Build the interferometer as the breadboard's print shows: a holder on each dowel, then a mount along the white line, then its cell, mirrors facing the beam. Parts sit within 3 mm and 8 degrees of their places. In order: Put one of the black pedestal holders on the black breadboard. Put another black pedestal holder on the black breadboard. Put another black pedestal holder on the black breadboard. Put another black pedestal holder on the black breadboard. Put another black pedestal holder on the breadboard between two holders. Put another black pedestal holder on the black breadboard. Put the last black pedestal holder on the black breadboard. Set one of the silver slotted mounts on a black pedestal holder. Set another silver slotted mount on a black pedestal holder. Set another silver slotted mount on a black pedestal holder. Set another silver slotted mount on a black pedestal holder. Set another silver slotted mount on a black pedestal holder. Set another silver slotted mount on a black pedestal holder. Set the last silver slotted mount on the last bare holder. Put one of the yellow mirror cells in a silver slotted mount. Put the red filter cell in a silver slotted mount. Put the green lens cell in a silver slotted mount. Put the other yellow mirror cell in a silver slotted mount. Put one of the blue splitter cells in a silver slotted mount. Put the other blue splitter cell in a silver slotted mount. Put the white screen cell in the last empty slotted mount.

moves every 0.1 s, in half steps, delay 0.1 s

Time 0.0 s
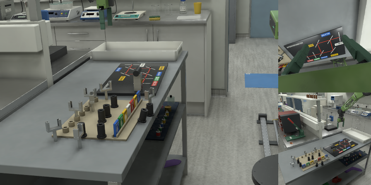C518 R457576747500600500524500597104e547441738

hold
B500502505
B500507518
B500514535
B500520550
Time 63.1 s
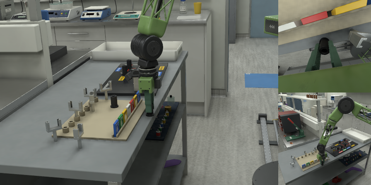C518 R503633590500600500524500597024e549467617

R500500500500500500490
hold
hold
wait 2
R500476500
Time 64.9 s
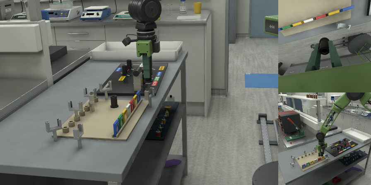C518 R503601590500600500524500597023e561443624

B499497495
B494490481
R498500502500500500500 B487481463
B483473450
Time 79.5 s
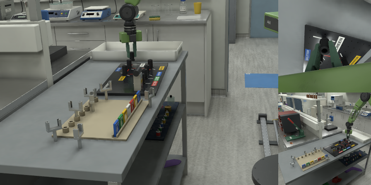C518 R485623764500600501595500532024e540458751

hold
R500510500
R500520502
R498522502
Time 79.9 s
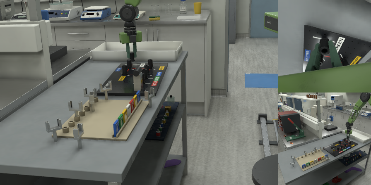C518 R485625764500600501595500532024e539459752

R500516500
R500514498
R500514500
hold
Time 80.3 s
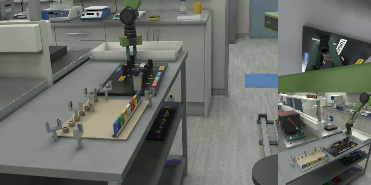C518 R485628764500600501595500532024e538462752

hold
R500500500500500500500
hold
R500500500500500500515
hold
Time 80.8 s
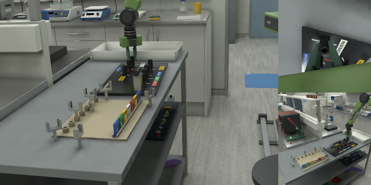C518 R485629764500600500595500532024e537463752

hold
hold
hold
hold
R500480500
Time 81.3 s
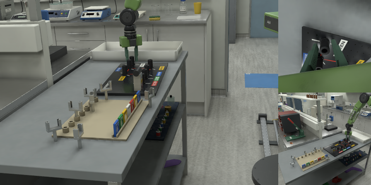C518 R485629764500600500595500532039e537463752

R500458500
R499438494500502500500
R496428484500506500525
R490428457500508498500
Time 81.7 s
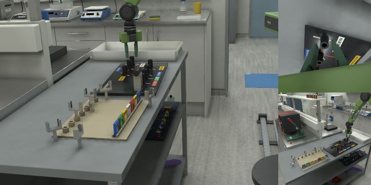C518 R485621764500600500595500532039e540457751

R481438428500510500500
R476458407500510500500
R475474399500512500500
R474486397500512500500
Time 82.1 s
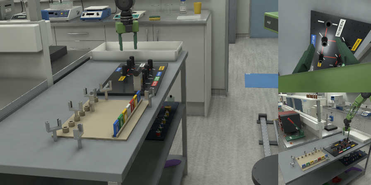C518 R481608750500600501597500525064e544447740

R472496395498510500500
R472498395498510500500
R472500395500512500500
R472500393500512500500
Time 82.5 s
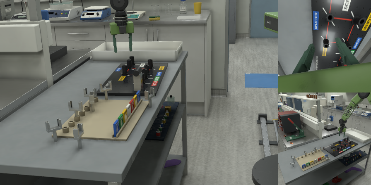C518 R475606727500600500599500516064e542448724

R472500395500510500500
R474500397500510500500
R474500395498512500500
R472502395498512500500
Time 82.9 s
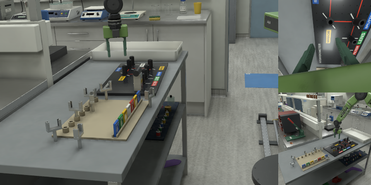C518 R470606707500600501600500509064e540451708

R472502395500510500500
R472500393500510500500
R474498395500512500500
R474500397498512502500
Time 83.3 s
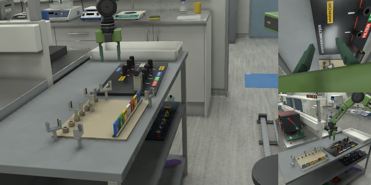C518 R463606681501600500600499499064e539457693

R472502395498510502500
R472500393500510500500
R472502395500512500500
R472502395500512500500
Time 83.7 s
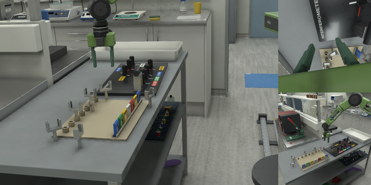C518 R457606658500600500600500491064e538463679

R474500395500510500500
R474504397498510500500
R473506403498510502500
R477510416500510502500
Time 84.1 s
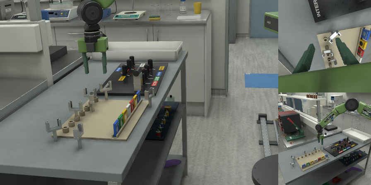C518 R451606635501600500598499482064e537473665

R481514430500508500500
R489518451498506500500
R492518473
R496510486
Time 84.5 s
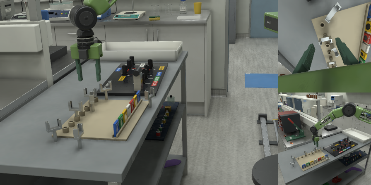C518 R447608620501600500597500477064e537484656

R499504494500500500500
hold
hold
R500518502
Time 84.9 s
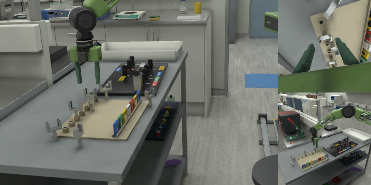C518 R446610617500600500597500476064e536486655

R502536502
R502546502
R500544500
R500536500
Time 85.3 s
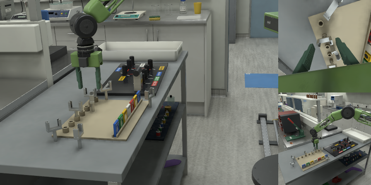C518 R446617618500600500597500476064e535489655

R500528500
R500514500
hold
hold
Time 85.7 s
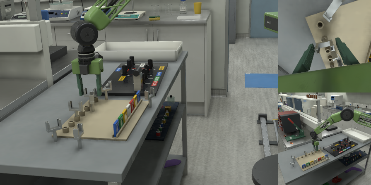C518 R446623618500600500597500476064e534494654

R500498500500500500475
hold
hold
hold
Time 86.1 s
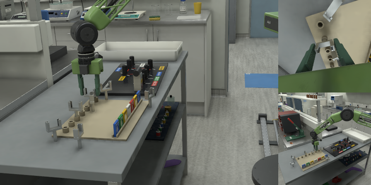C518 R446623618500600500597500476048e534494654

hold
hold
hold
hold
R500480500
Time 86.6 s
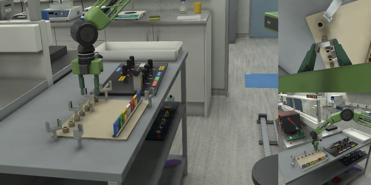C518 R446623618500600500597500476047e534494654

R500458502
R504440516500504500500
R509438535500510500500
R517442562500514500500
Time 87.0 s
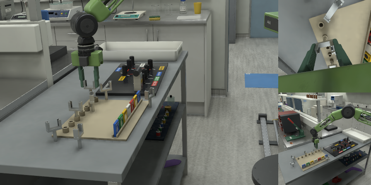C518 R447613620500600500596500474047e535487655

R525454587500516500500
R527470601500516500500
R528482603500516498500
R528490603502516498500
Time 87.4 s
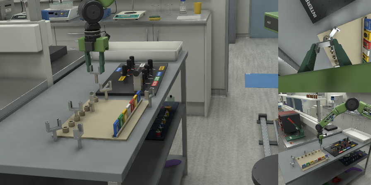C518 R452605639499600500593500462047e538471666

R526496605502516500500
R528498605500516500500
R528498605500518500500
R528500605500518500500
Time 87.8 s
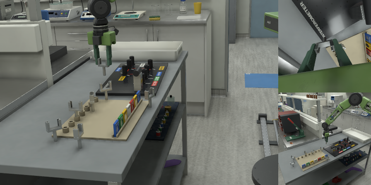C518 R458604662500600500587500451047e539461680

R528500605502516498500
R530498605502516498500
R530500605500516500500
R528498605500516500500
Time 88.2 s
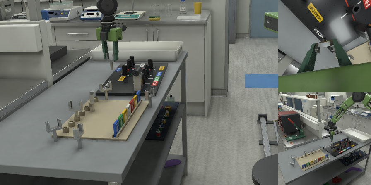C518 R465604685500600500580500440047e540454694

R528498605500516500500
R528500605502516500500
R528500605502516500500
R528500605500516500500
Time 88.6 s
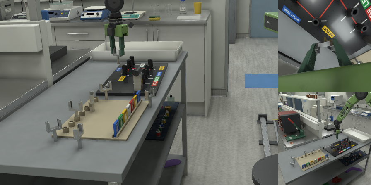C518 R472604708500600500572500431047e542449709

R528500603500516500500
R527500601500516498500
R527502597500514498500
R523504586502512500500
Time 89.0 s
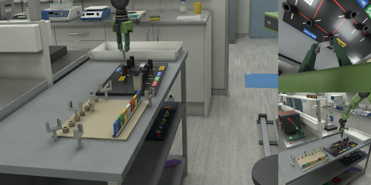C518 R478604731500600500563500423047e543446725

R519504570502510500500
R514506551500508500500
R509508535500506500500
R505504518
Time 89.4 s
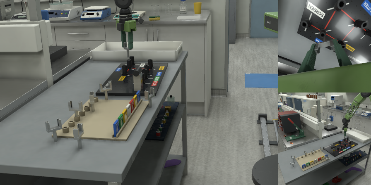C518 R482605745500600500558500418047e545445736

hold
hold
R500510500
R500522502500502502500
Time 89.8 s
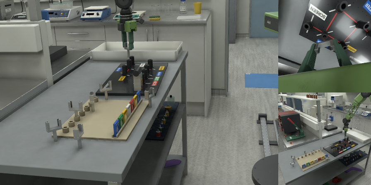C518 R482606746500600500557500418047e545446737

R500524500
R502518500500500500500
R500518500
R500524500
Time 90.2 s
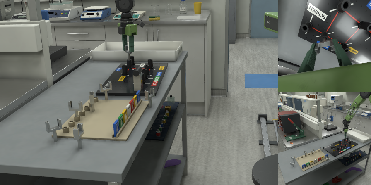C518 R482610746500600500557500418047e543448738

R500524500
R500522500
R500520500
R500516500
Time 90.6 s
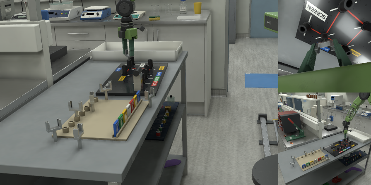C518 R482616746500600500557500418047e541452738

hold
R500500500
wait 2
R500502500500500500515
hold
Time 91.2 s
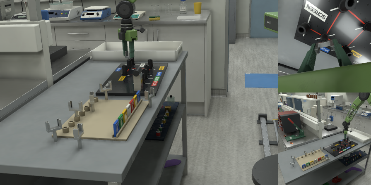C518 R482617746500600500557500418047e540454738

hold
hold
R500498500
hold
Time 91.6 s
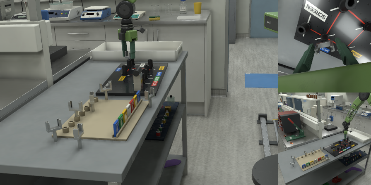C518 R482617746500600500557500418062e540454738

hold
hold
R500480500
R500458498
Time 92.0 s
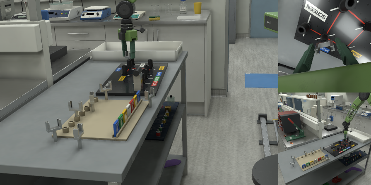C518 R482617746500600500557500418062e540454738

R499436494500496500500
R497428482500492500500
R490434449500482500500
R486452417500472500500
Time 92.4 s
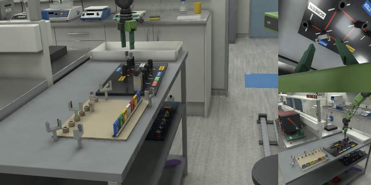C518 R482603743499600500560500420062e545445736

R481476398500466500500
R480492394500464500500
R480498392500462500500
R480500392500462498500
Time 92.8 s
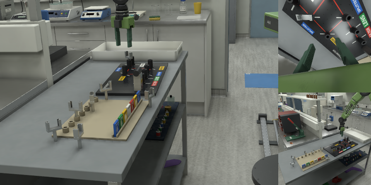C518 R478598724499600500577501436062e547441722

R480500392500462500500
R480502392500462500500
R480500392500464500500
R480500392498464500500
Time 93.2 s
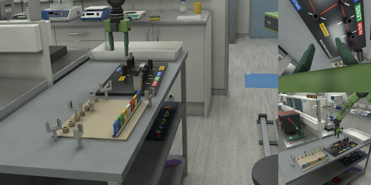C518 R473598697500600501593500464062e545444706

R480500392498462500500
R480500392500462500500
R478502392500464500500
R480500392500464500500
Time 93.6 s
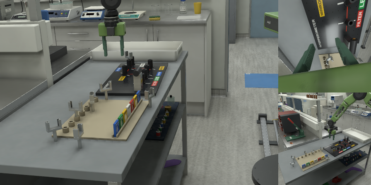C518 R468598673500600500600500492062e544448690

R480500392500462500500
R480502392498462500500
R478510396498464500500
R480520404500468500500
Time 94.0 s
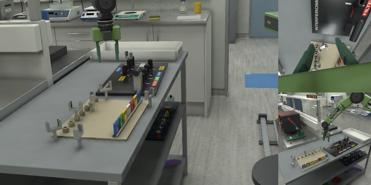C518 R463598649500600500598500520062e544455676

R486538423500474500500
R490548449498482502500
R494546475498490502500
R499534490500496500500
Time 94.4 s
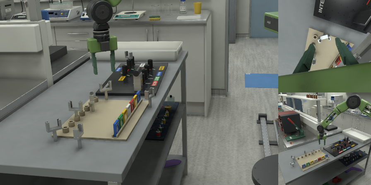C518 R460607635500600500593500537062e542465665

R499520496
hold
hold
hold
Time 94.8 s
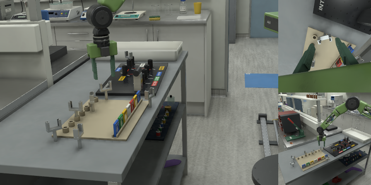C518 R460610634500600500593500538062e540469663

R500518502
R500536502500498500500
R500548500
R500546500
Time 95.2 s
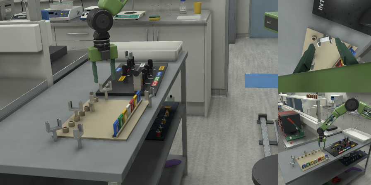C518 R460615634500600500592500539062e539471663

R500536500
R500526500
R500514500
hold
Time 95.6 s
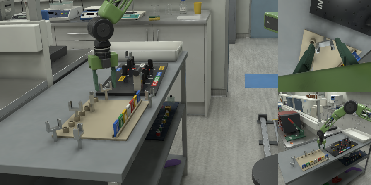C518 R460622634500600500592500539062e537477662

hold
R502500500500500500477
hold
R500500500
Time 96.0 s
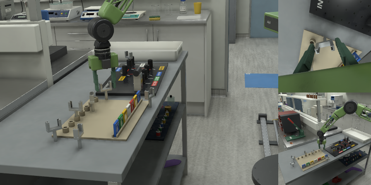C518 R460623634500600500592500539057e537478662

hold
hold
hold
hold
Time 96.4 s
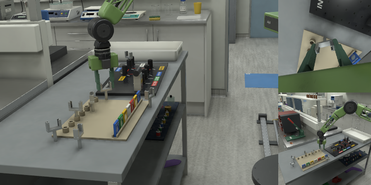C518 R460623634500600500592500539047e537478662

hold
R500480502
R500458502500502500500
R501434506
R502424514500502500500
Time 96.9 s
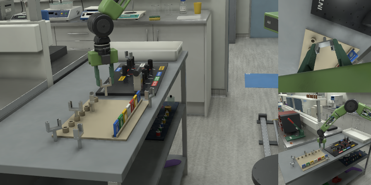C518 R460617635500600500593500538047e538474663

R507414531500504500500
R510414551500508500500
R513436575500510500500
R518464594500512498500
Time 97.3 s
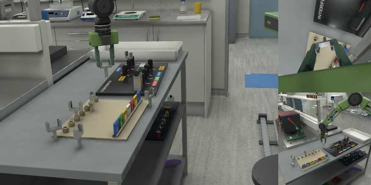C518 R462599643499600500594501534047e543460669

R518484605500512498500
R520494606500512500500
R520500606500514500500
R520500608502514500500
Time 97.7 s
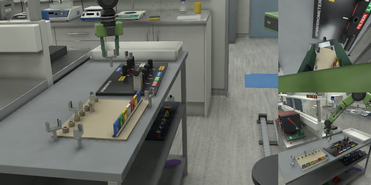C518 R466596666500600500597501525047e545450683

R518500608502514500500
R520500606500514500500
R520500606500512500500
R520498606500512500500
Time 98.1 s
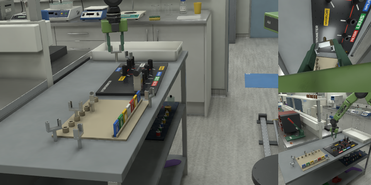C518 R471596689500600500599501514047e545445697

R520498606502514498500
R518500608502514498500
R518502608500514500500
R520500606500512500500
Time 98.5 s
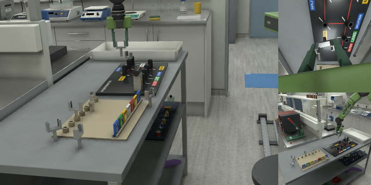C518 R475596713500600500600500504047e546442713

R520498606500512500500
R520498606502514500500
R520498608502514500500
R520502606500512500500
